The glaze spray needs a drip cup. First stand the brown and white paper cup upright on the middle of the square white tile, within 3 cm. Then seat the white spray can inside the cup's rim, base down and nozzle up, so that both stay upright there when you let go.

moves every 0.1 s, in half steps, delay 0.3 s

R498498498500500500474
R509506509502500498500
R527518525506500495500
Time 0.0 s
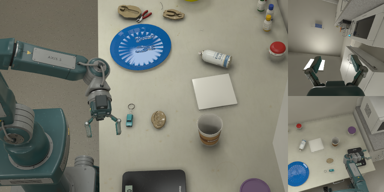C554 R445781425514520403596522519070

R543532537517502486500
R550542547529504473500
R552542550538506463500
R552540548544508461500
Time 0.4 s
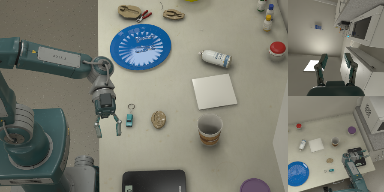C554 R449785429515523404596518519043

R547538545546512461500
R547538543544514461500
R547536545544516463500
R547536545546520464500
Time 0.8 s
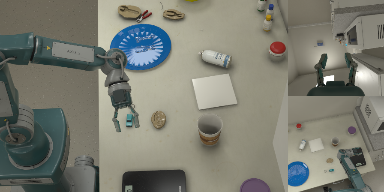C554 R461794440519546413598486514044

R545536545544522465500
R545536543544524465500
R547536545544526467500
R547536543545528469500
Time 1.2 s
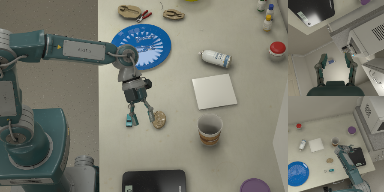C554 R472803450524567429590458491044

R545536545545530471500
R545536545543532471500
R545536543543534473500
R547536545543534475500
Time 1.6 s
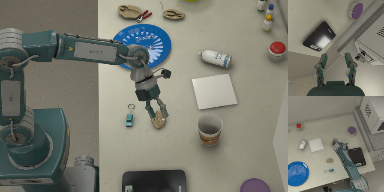C554 R483812461529581449572446457044

R549536545542534477500
R552540546542534477500
R549542545542536479500
R549544541542538481500
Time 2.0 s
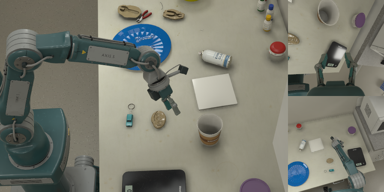C554 R494821471535588468546454425044

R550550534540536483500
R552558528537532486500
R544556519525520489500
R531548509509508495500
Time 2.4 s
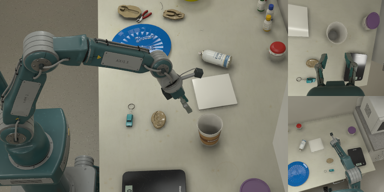C554 R505831481542590485516476404044

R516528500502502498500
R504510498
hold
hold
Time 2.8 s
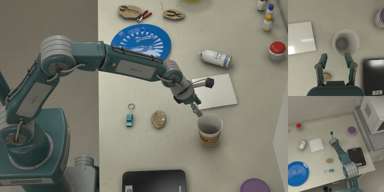C554 R515843485545589492502490401044

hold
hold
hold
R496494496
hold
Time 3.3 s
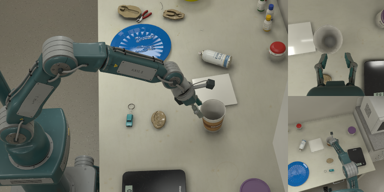C554 R515844485546589492502490400044

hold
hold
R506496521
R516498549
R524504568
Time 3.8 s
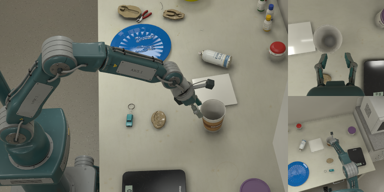C554 R514843485546589492502490400044

R530510571
R531528545
R530544513
R524546497
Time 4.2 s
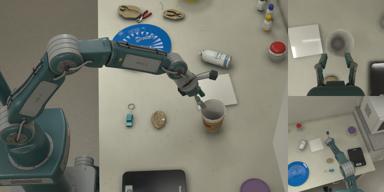C554 R519844496546589492502490401044

R517534494
R509518495
hold
hold
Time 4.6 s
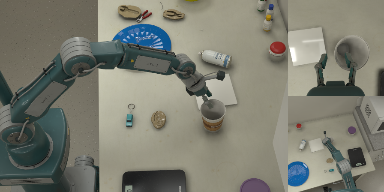C554 R525854500546589492502490401044

hold
R498496498500500500460
R498496498500500500460
R498496498500500500460
hold
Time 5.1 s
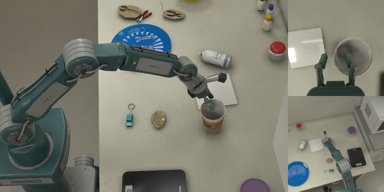C554 R526855500546589492502490400044

hold
hold
R498486500
R498464504
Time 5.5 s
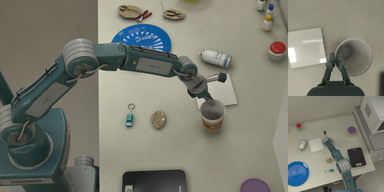C554 R526855500546589492502490401003

R501450508
R501450508
R498462504
R498480500
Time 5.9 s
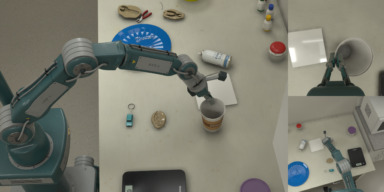C554 R526852501546589492502490401003

hold
hold
hold
R501488524
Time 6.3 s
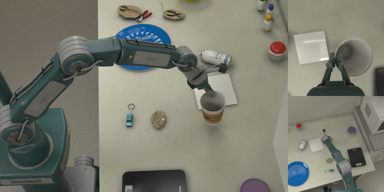C554 R526845502546589492502490401003

R504480554500498500500
R505476582500494500500
R507480600502492502500
R510494608502492502500
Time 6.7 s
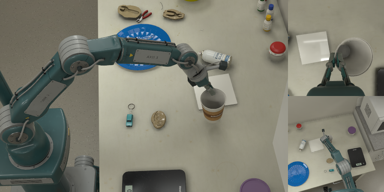C554 R527843506546589493503490401003

R510514606502492502500
R505540576502494500500
R503556542
R502548516
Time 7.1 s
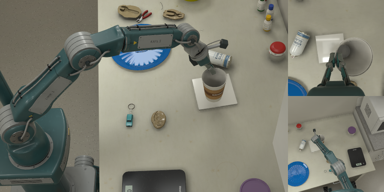C554 R529842528545589496508491401003

R498526502500498500500
R496510496
R498500496
hold
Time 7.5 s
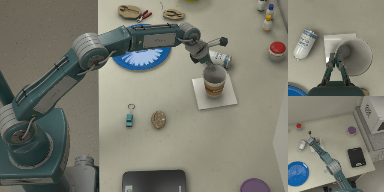C554 R530853537545589497510491401003

hold
R498498498500500500540
R498498498500500500540
R498498498502500500540
R498496498502500500540
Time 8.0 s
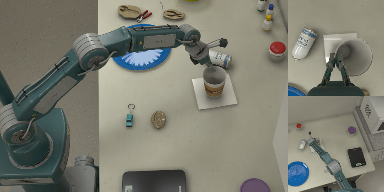C554 R530853537545589497511491401003

R498494496500500500540
R498494498500500500523
R498496498
hold
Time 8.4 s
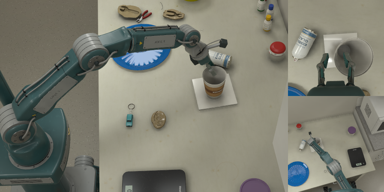C554 R530854537545589498511492401047

R496492498
R488472499
R478450501498498498500
R470434503490488499500
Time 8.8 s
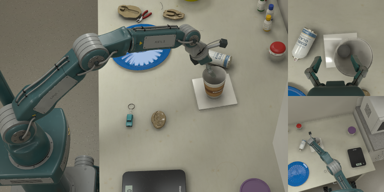C554 R530854537545590497511492401070

R467432508482478500500
R475452511472466501500
R485480514464456502500
R490502521462452502500
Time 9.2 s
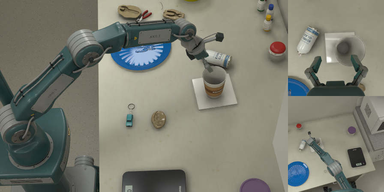C554 R526845538545589496515488402070

R491510529462452502500
R492512533460454503500
R490512533460456503500
R490510531460456503500
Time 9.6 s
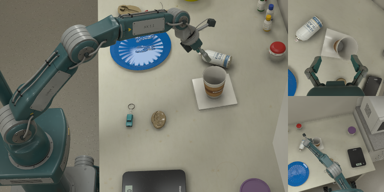C554 R522839542547588488544466417070

R490510531460454503500
R491512531460454503500
R491512531458456505500
R492510533458458505500
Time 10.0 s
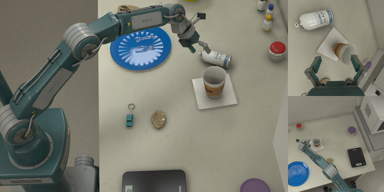C554 R520843549550584478569446451070

R491510531458458503500
R491510531456458503500
R490510531454458505500
R490510533454460505500
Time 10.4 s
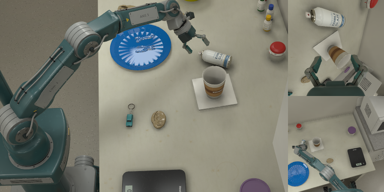C554 R519846557556577471580440496070

R491510531456462505500
R491510531454462503500
R491510531452462503500
R493510525452464503500
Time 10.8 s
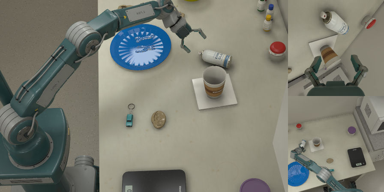C554 R517849564564568465576450541070

R498510518452466503500
R507524511454468503500
R515536504458472503500
R518540496476484501500
